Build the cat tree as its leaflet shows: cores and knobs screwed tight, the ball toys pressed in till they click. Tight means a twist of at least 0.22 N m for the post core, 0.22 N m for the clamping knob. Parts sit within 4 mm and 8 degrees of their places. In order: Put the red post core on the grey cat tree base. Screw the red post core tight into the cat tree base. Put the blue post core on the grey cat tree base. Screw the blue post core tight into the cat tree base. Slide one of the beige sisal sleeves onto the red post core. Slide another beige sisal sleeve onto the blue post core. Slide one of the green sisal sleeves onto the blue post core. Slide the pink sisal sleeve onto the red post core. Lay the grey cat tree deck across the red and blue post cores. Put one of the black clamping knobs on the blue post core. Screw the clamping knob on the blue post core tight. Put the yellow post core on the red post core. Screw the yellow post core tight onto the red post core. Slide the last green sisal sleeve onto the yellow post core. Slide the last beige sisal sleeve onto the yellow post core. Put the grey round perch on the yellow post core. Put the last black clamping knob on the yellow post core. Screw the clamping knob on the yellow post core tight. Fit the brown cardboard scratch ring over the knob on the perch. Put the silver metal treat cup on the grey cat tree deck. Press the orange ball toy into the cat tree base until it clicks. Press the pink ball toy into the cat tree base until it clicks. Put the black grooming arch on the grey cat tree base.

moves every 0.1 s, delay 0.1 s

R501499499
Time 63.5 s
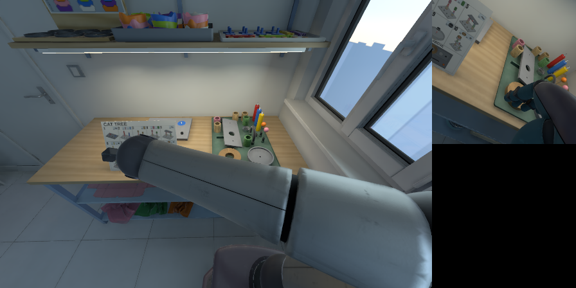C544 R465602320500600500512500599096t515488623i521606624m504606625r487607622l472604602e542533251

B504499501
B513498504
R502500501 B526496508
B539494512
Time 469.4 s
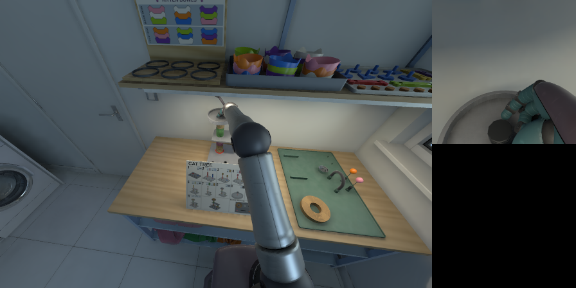C544 R507625449452574546564494577027t515518625i515576626m506543574r490541563l479540557e522565317

Rr500500502l500500502
Rr500500502
hold
Rl500499501
hold
R501498498t500499500
R502493497l501500500
R504488496
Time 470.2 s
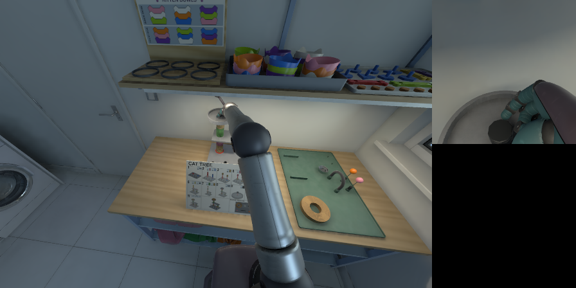C544 R507625448452574546564494577027t515517625i515576626m506543574r490541566l478539559e522565317

R511487492
R521489487
R536494480
R549496474
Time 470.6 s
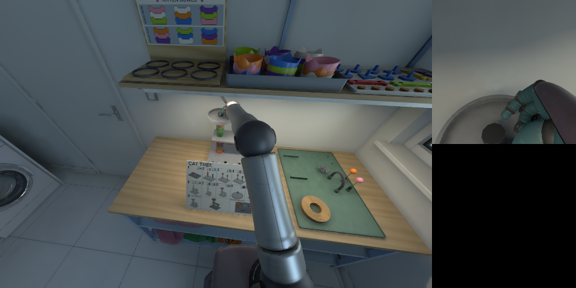C544 R511622446452574546564494577028t515517625i515576626m506543574r490541566l479539559e524562315

R560500468499501499500
R565503465498501497500t500495500i500505500
R564509463494502493500t500494500i500506500
R562516461490503488500
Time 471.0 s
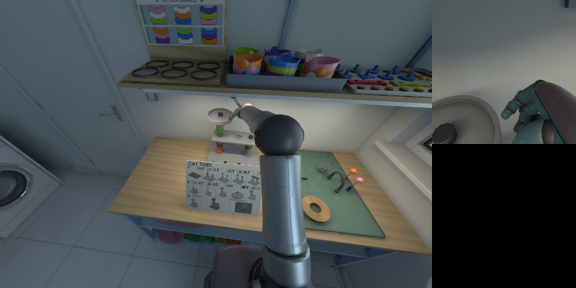C544 R531623436454576546565494576033t515514625i515580626m506543574r490541566l479539559e536553308

R557524461484505483500
R554530461480506478500
R551533462477507475500i500501500
R550535462476508473500
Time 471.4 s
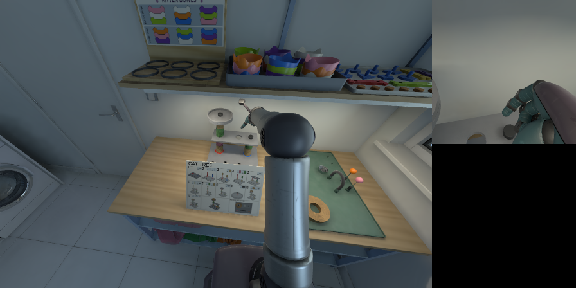C544 R549632424473591532568494573036t515511625i515582626m506543574r490541566l479539559e533551305

R547534464477508474500
R543531467479507476500
R535525473483506480500e481514512
R527518480487505485500e486512510
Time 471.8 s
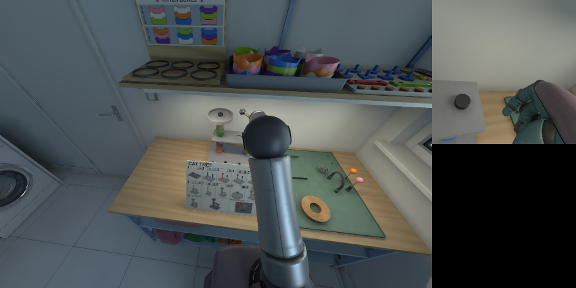C544 R563643412500599510572493569037t515511625i515582626m506543574r490541566l479539559e525555308

R516511487
hold
hold
R502500498
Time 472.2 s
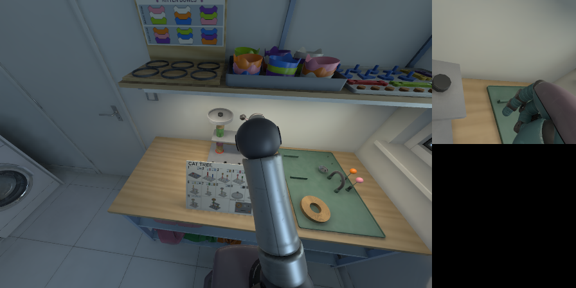C544 R567646409507600504573492568037t515511625i515582626m506543574r490541566l479539559e523557310

R501499499500500499500
R501499499
hold
hold
B500499500
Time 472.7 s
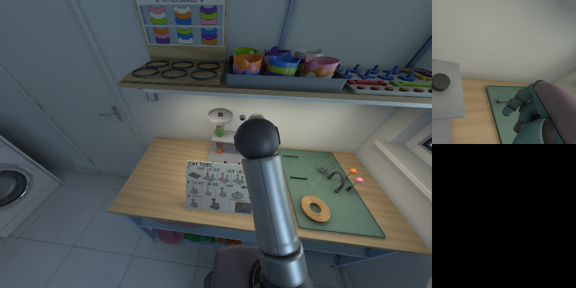C544 R568646409508600504573491568037t515511625i515582626m506543574r490541566l479539559e522557310

B500491500
B500477500
B500461500
B499449499
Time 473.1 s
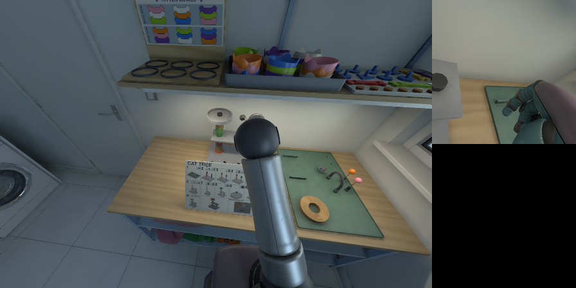C544 R568646409509600504573491568037t515511625i515582626m506543574r490541566l479539559e524557310

B499443499
B499443499
B500449500
B500460500
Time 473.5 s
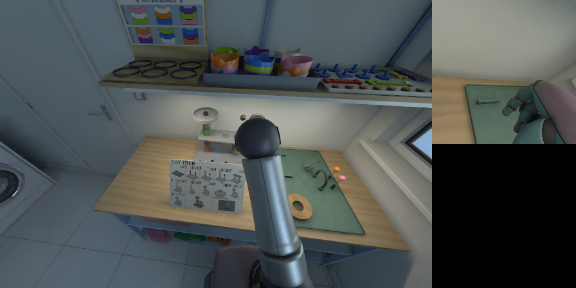C544 R568646409508600504573492568037t515511625i515582626m506543574r490541566l479539559e524557310

B500476500
hold
hold
hold
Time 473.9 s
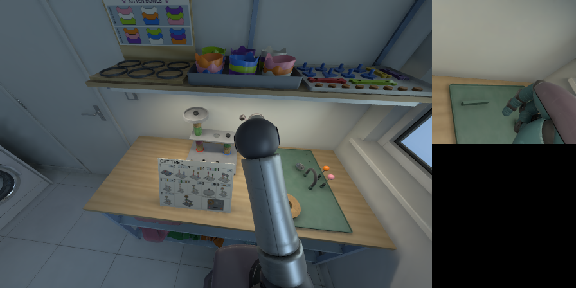C544 R567646409508600504573492568037t515511625i515582626m506543574r490541566l479539559e521557310

hold
hold
hold
hold
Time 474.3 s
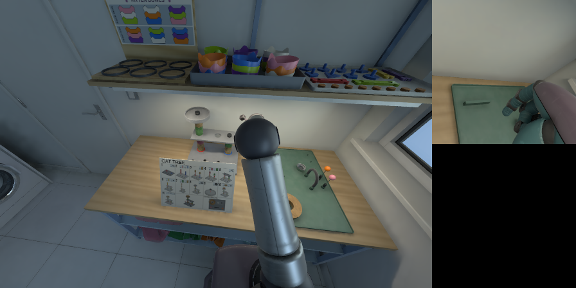C544 R568646409508600504573491568037t515511625i515582626m506543574r490541566l479539559e522557310

hold
R503505491498500498500
R507511481495501496500
R511522467491502493500
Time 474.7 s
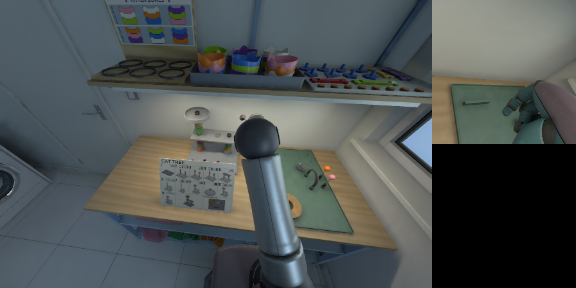C544 R568646408509600503573491568037t515511625i515582626m506543574r490541566l479539559e522557310

R515530455488503491500
R518538445485503488500
R520541439483503487500
R521543436482504486500
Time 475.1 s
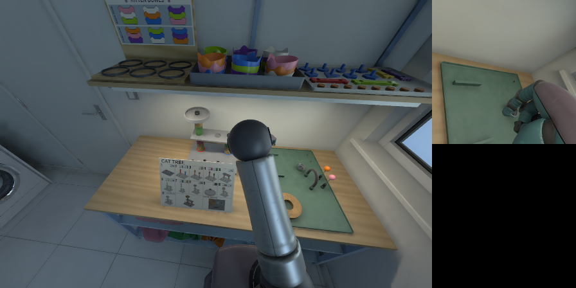C544 R573656394519598490574493567037t515511625i515582626m506543574r490541566l479539559e515559310

R522544435482504486500
R522545435482504485500
R522545435482504485500
R522545434482503485500
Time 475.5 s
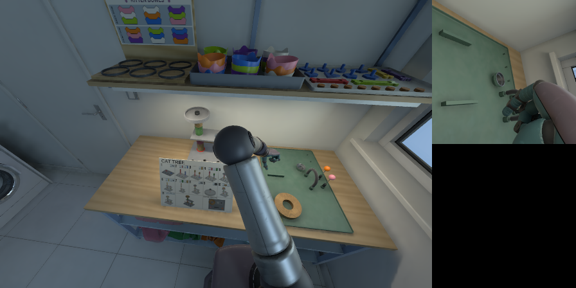C544 R579670374532590470576494565037t515511625i515582626m506543574r490541566l479539559e506567313

R522545434482504486500
R523545434482504486500
R522545435482504486500
R522543437483503486500e478558517
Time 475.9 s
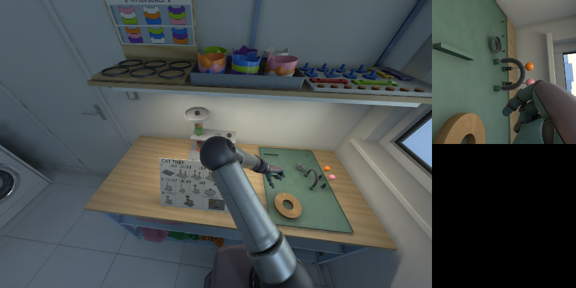C544 R587684353544576453577495563037t515511625i515582626m506543574r490541566l479539559e497582318

R520540442484503487500e483556515
R517533452487503490500e488549512
R513525464490502492500e491540508
R508515478
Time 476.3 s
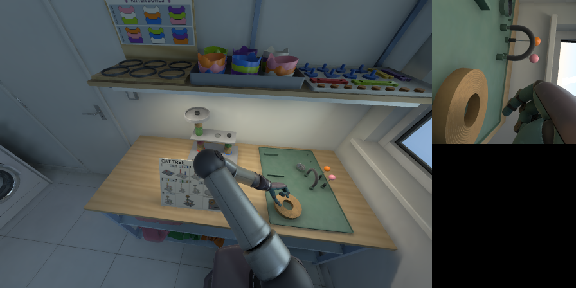C544 R592694337551562440579495562037t515511625i515582626m506543574r490541566l479539559e493595322

hold
hold
hold
hold
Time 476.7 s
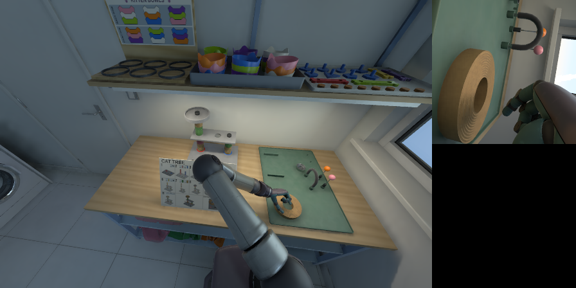C544 R594698331553557437579495561037t515511625i515582626m506543574r490541566l479539559e492602323

hold
hold
R500500499
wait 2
R498508502
R497517504
R497527505
R497531504
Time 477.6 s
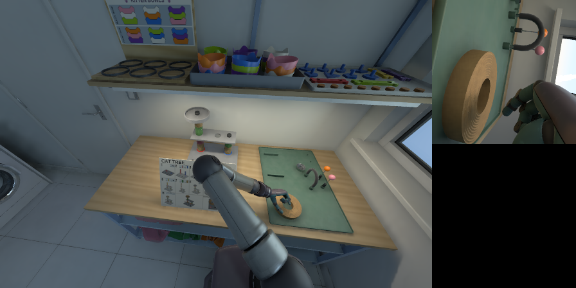C544 R593701332553557437579495561037t515511625i515582626m506543574r490541566l479539559e492605323

R499528502
R500522501
R500514500
hold
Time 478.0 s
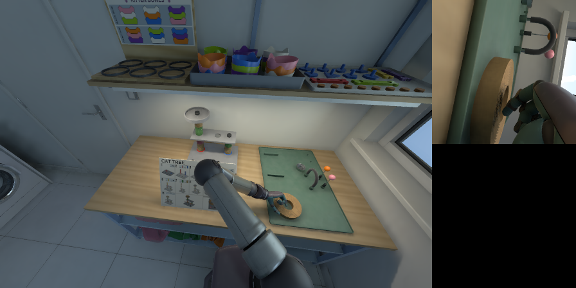C544 R593709333553557437579495561037t515511625i515582626m506543574r490541566l479539559e492612325

hold
R501500499t500506500i500495500
Rt500501500i500498500
Rt501510499i501491499m500500499r500500499l500500499
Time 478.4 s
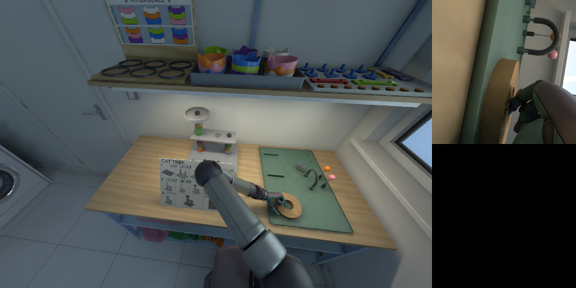C544 R592711333553557437579495561033t515514625i515580626m506543574r490541566l479539559e492612325

Rt500504500i500495500m500500501r500499500l500500501
Rt500504500i500495500l500500501
Rt500498500i500496500m500500501
Rt501511498i501489498m500500499r500500499l500500499
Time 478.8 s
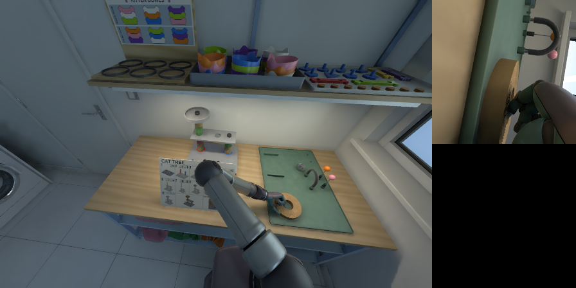C544 R593710333553557437579495561026t515518624i515575626m506543575r490540566l479539560e492612325

Rt502524494i503478494m500500497r500500497l500500497
Rt503535489i504470489l501500497
Rt503533490m500500497r500500497
Rt503534490i504468489m500500497r500500497l501501497
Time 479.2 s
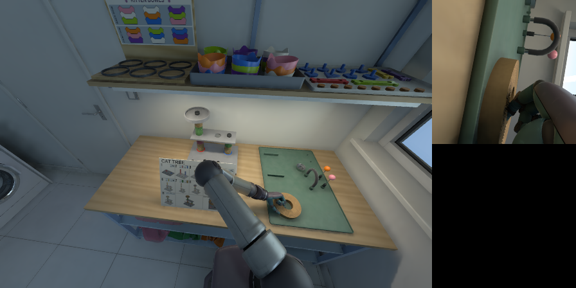C544 R592710333553557437579495561023t515520624i516572625m506543572r490540563l479539557e492612325

Rt503533490i504469490m500500497
Rt503530491i505473491m500500497r500500497l500500498
Rt502525494i504477494m500500497r500500497l500500498
Rt501520495i503482495m500500497l500500498
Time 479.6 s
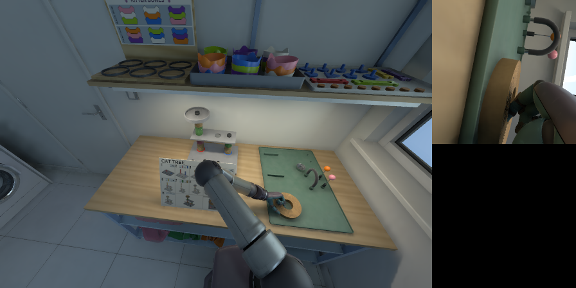C544 R592710333553557437579495561023t515520624i514571625m507543569r490540560l479540555e492612325

R501498499t501516497i502486497m500500497r500501498l500501498
R501492499t501514497i501487497m500500497l500501498
R501483500m500501498
R501473501t502518496i502484496m500501498r499501499l500501499
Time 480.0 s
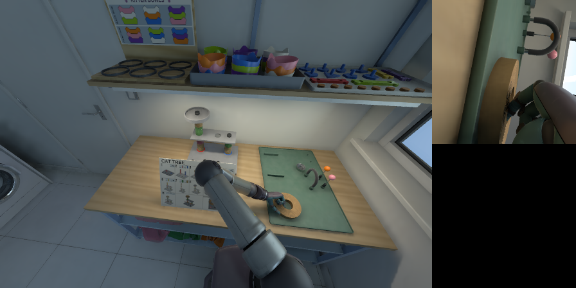C544 R593709333553557437579495561024t515520624i515572625m507543564r491541557l479541552e492611325

R501467502t502521495i503481495m500501499
R501467501t502523495i503478495m500501499r499501499
R501472501t502524494i502477494r500502499
R501482500t503525494
